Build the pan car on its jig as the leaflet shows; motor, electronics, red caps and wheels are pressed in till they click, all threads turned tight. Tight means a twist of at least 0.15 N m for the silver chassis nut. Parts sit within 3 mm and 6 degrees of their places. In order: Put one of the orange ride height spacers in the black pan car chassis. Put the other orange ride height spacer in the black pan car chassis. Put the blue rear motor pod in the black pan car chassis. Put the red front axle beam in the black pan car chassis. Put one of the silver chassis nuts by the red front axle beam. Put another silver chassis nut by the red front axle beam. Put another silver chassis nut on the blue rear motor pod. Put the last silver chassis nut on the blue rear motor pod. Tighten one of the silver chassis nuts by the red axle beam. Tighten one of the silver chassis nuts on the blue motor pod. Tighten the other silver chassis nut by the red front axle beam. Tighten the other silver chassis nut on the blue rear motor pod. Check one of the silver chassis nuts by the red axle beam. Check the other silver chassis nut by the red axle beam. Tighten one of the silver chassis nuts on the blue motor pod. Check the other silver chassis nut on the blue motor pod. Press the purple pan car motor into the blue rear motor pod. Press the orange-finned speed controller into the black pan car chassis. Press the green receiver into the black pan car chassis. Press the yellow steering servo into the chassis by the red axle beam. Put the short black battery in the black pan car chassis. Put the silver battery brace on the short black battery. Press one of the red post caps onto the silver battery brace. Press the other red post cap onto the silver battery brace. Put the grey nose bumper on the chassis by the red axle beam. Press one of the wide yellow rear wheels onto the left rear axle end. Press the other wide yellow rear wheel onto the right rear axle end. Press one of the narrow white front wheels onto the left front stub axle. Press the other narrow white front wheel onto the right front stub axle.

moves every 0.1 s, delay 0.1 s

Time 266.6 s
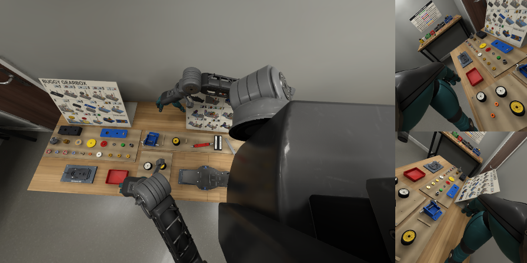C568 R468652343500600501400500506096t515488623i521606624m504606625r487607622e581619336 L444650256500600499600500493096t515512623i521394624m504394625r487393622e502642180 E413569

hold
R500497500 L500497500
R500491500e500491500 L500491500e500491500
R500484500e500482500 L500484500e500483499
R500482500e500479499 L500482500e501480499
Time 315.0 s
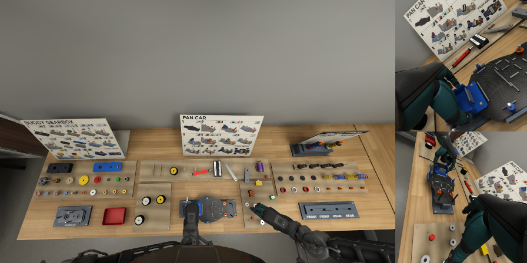C569 R581696216502600500418502557079t515488623i517605624m505558608r488566615e643569209 L494710221495600500497500400036t514487625i515417625m506455563r489457555e407640187 E500569

Rr502488462
Rm500498493r501499487
Rm500500494r500500495
R498500502t500505501i500491501 Lt501479497i502520498
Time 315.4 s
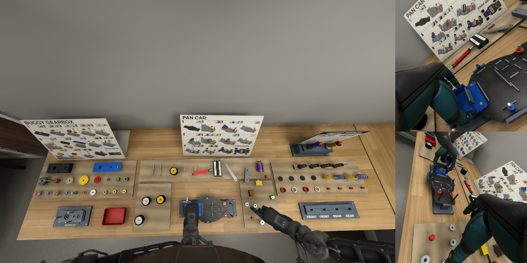C569 R581696216502600500418502557072t515488623i515605624m506543578r490540569e643569209 L494710221495600500497500400036t514487625i515417625m506455563r489457555e407640187 E500569

R488503509500503500500t500512501i500484501 Lt501493500i501507500
R476506517500507500500t500514501i500485501 L500499500t500501500i500499500
R465508524500510500500t500513500i500487500 L500495500t500503500i500497500
R458508530500512500500t500512500i500488500 L500491500t500504500i500495500
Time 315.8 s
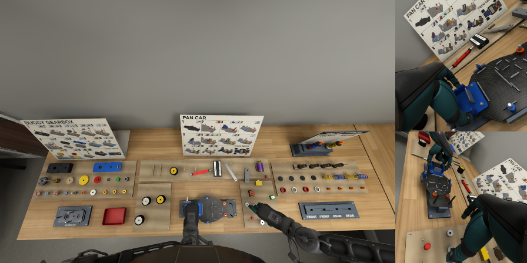C569 R575698221502600500421501562051t515501624i515589625m506544574r490540566e643573207 L494709221495600500498500400039t515490625i515415626m506455563r489457555e407640187 E500569

R453510534499514500500t500513500i500495500 L500487500t500508500i500493500m500501505r500502504
R450511536499514500500t500505500i500496500 L499484500i500497500m500502507r501503506e496499502
R449511536500514500500t500504500 L496486499500506499500t500503500m500501507r501502507
R449511536500515500500t500501500i500497500 L490491498500514499500m500500506r500501506
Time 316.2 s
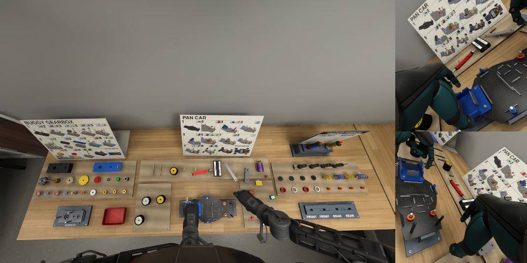C569 R554702236501600500436501576035t515513624i515580625m506544574r490540566e638594198 L494703221495600500497500400049t514497625i515410626m506457569r490459560e406640187 E500569

R448512536500515500500t501516498i502483498m500499498r500500498 L483494495499523499500r500500504
R448512535499515500500t500504500i500495500m500499500r500500499 L480492494499529499500m500500503r500500503
R448511536500515500500t499498500i499504500m500500501e449557505 L477490494499532499500t501500500
R448511536500515499500t499493501r500500501 L477490494499533499500
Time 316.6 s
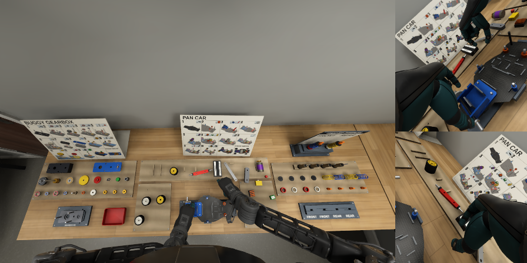C569 R533708251501600499454501589021t516521624i516570625m506543573r490540565e622621196 L487700219497600500463499407048t514497625i515410626m506457574r490460566e392634193 E500569

R450510536500514499500 L477491495499532498500
R453509533500513500500t500499500i500502500 L479492495499530498500
R463508526500511500500 L483493495499525499500e474471522
R473506519500508500500 L488495497499518499500
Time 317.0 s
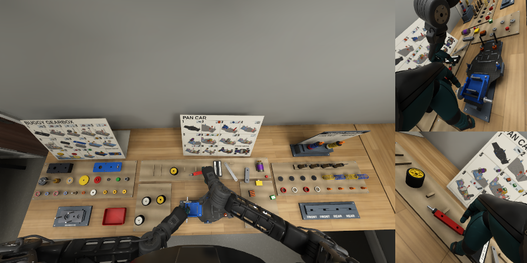C569 R512712266502600499473502596031t515515624i515578625m506544574r490540566e598640200 L478696217498600500426499433048t515497625i515410626m506457574r490460566e375620204 E500569

R486503511500505500500 L494497498499510499500
R495501504
hold
hold
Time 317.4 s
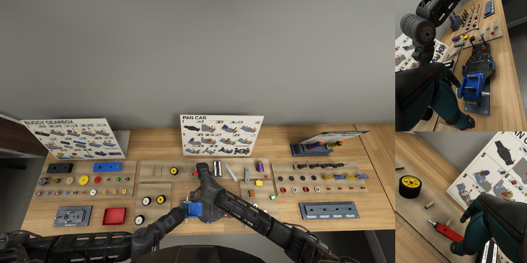C569 R507714270502600499479502598031t515515624i515578625m506544574r490540566e588644202 L476695216499600499418499443048t515497625i515410626m506457574r490460566e371614208 E500569

hold
hold
R501508500501500500500t500504500i500497500
R502516500502500500500t500505500i500495500
R501518500t500505500
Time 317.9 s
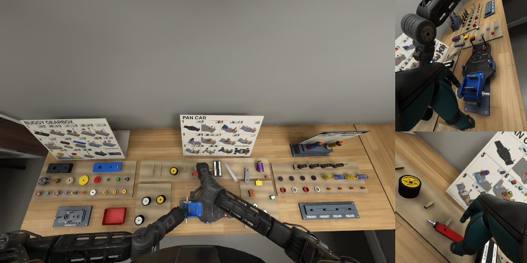C569 R507715270502600499479501598030t515516624i515578625m506544574r490540566e588644201 L476695216499600499418499443048t515497625i515410626m506457574r490460566e371614208 E500569

R500515500t500504500i500496500
R500509501t500504500i500496500
Rt500504500i500496500
Rt501505500i500496500
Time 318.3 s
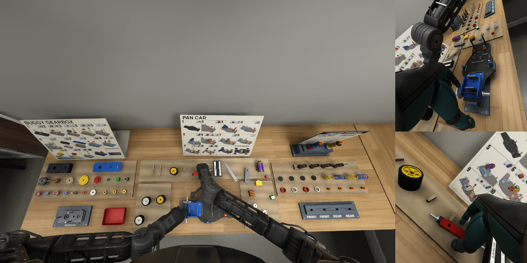C569 R508721270502600500478500598022t515521624i515572625m506544574r490540566e586645201 L475695216499600499418499443048t515497625i515410626m506457574r490460566e371614208 E500569

Ri500496500
Rt500506500i499496500
Rt500506500i500496500
Rt500506500i500495500
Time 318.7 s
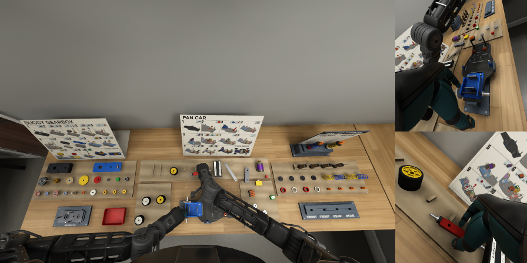C569 R508721270502600500478500598018t515523625i515568625m506544574r490540566e586645201 L476695216499600499418499443048t515497625i515410626m506457574r490460566e371614208 E500569

Rt500507499i500495500
Rt500507499i500495500
Rt500507499i500495500
Ri500495500
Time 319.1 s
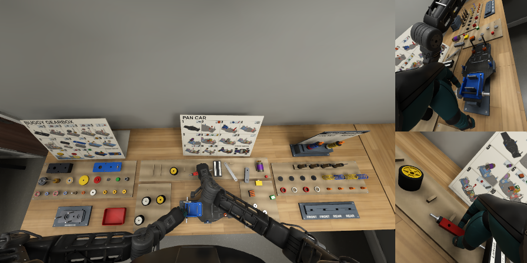C569 R508721270502600500478500598010t515528625i515562625m506544574r490540566e586645201 L476695216499600499418499443048t515497625i515410626m506457574r490460566e371614208 E500569

Rt500501500i500498500
Rt501507498i501493497m500500499r500500499
Rt501514496i502487495m500500497r500500497
Rt502518494i503484494
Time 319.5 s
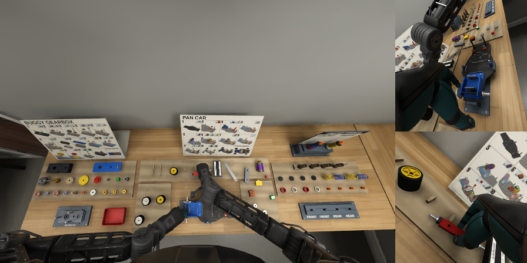C569 R508721270502600501478500598007t515530625i515560626m506544574r490540566e586645201 L475695216499600499418499443048t515497625i515410626m506457574r490460566e371614208 E500569

Rm500500497r500500497
Rt502518494i503484494m500500497r500500497
Rt502517495m500500497
R501499499m500500497r500500497
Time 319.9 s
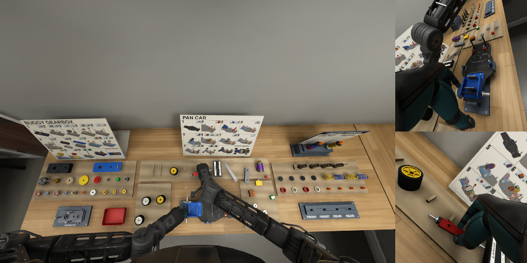C569 R508721270502600500478500598005t515532624i516559625m506544570r490540562e586645201 L476695216499600499418499443048t515497625i515410626m506457574r490460566e371614208 E500569

R503487496500497499500e511496502
R506472491500493500500m500500497r500501497e522492502
R513460482500485500500e540483502
R519458470500476500500m500500497r500501498
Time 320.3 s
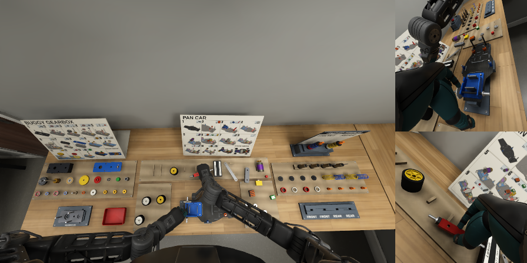C569 R509715268502600501474500597005t515532624i517559625m506544567r490540559e591643202 L475695216499600499418499443048t515497625i515410626m506457574r490460566e371614208 E500569

R525467462500469500500
R527480458500466500500m500501497r500501499
R528491457499465500500
R528497457499464500500
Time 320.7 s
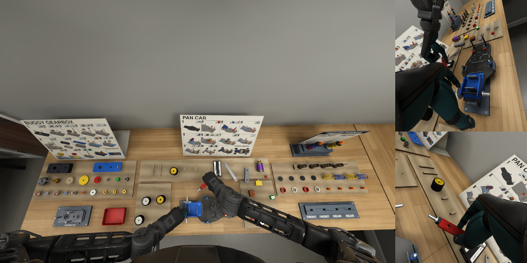C569 R519703252502600501438501578005t515532624i517559625m506545564r490542557e615631203 L476697215499600499418499443048t515497625i515410626m506457574r490460566e372616207 E500569

R529500457499464500500
R529501457499464500500
R527503459499466500500
R525507463500469500500
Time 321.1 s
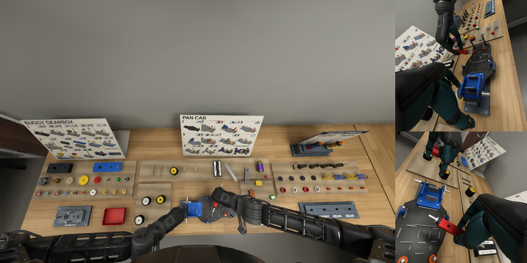C569 R531702234503600501407502537006t515532624i517559625m506545563r490542556e631614209 L476697215499600499418499443048t515497625i515410626m506457574r490460566e372616207 E500569

R519513471500476500500
R513517480499483500500
R506513490
hold
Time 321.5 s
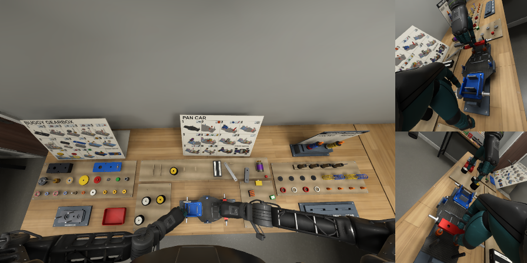C569 R539706222502600501400502503006t515532624i517559625m506545563r490542556e634606215 L476697215499600499418499443048t515497625i515410626m506457574r490460566e372616207 E500569

R500501499500499500500 L500500500
Rt503517494r500501499
R500500501500500500500
hold
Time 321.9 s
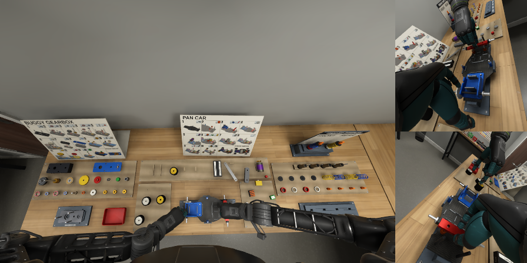C569 R540708221502600501400502500006t515532624i517559625m506545563r490543556e634607215 L476697215499600499418499443048t515497625i515410626m506457574r490460566e372616207 E500569

R498501501500503496500
R497502501500506493500
R497501500500505495500
hold
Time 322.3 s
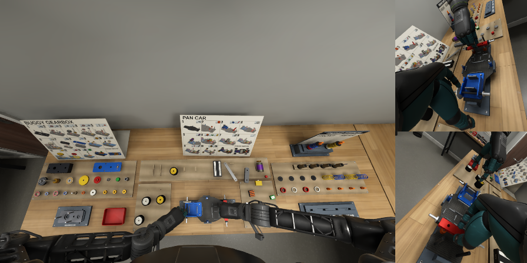C569 R539708221507600500400507504006t516532624i517559625m506545563r490543555e633609214 L476697215499600499418499443048t515497625i515410626m506457574r490460566e372616207 E500569

R500503501
R499507500
hold
R500502500
